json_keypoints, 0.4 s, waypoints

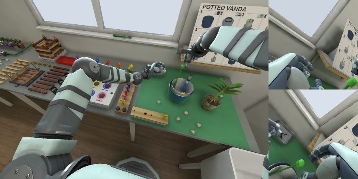R 657 -135 1078, 3 -4 -100, 100 -1 3, 30, tips 12 18 104, 20 60 106, 5 60 105, -8 34 55. L 672 -38 1015, 22 -97 -5, -97 -22 5, 13, tips 14 -21 91, 14 -58 92, 5 -37 62, -8 -34 55. Base. Head 15 51. Camera 130 19 1444, 60 16 -78, 25 -97 0
{"right": {"points": [652.7, -130.9, 1198.1, 632.0, -134.9, 1077.4, 681.7, -135.5, 1079.1], "thumb": [12.5, 18.0, 104.0], "index": [19.6, 60.4, 105.9], "middle": [5.3, 60.3, 105.4], "ring": [-8.3, 33.8, 55.1]}, "left": {"points": [644.9, 79.1, 1020.5, 655.2, -41.5, 1015.7, 687.8, -34.0, 1014.2], "thumb": [14.0, -21.0, 90.8], "index": [14.1, -57.6, 91.7], "middle": [5.4, -36.5, 62.4], "ring": [-8.1, -33.8, 55.3]}, "base": [0.0, 0.0, 0.000], "head": [0.255, 0.895]}

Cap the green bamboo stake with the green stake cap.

{"right": {"points": [642.7, -118.0, 1191.9, 633.2, -127.2, 1070.1, 682.5, -127.7, 1076.4], "thumb": [12.5, 18.7, 104.2], "middle": [5.4, 60.7, 105.1], "ring": [-8.3, 33.8, 55.3]}, "left": {"points": [644.6, 78.9, 1020.8, 655.0, -41.7, 1015.8, 687.5, -34.2, 1014.3], "thumb": [14.1, -21.2, 90.8], "index": [14.0, -57.6, 91.6], "middle": [5.4, -36.6, 61.9], "ring": [-8.1, -33.8, 54.6]}, "base": [0.1, -0.1, 0.000]}
